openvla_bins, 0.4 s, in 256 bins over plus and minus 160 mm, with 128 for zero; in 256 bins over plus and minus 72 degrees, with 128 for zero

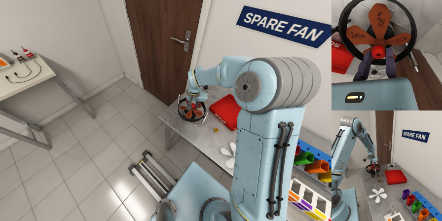R 141 -38 693, -1 56 83, -99 -9 5, 34. Camera 660, 0 -56 -83

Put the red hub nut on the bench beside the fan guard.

135 120 133 127 179 203 120
